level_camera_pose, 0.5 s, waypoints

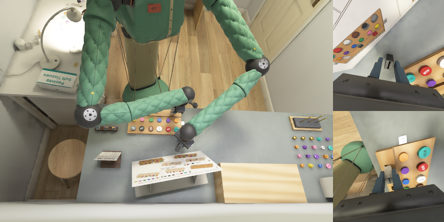R 166 1071 508, -17 98 0, 0 0 -100, 19. L 206 1102 304, 0 100 0, -69 0 72, 32. Base. Camera 1143, 10 90 42, 99 -10 0
R542768377483598500500500400019 L552775326500600500431500572032 B500500500

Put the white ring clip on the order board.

R542773377482598500500500400012
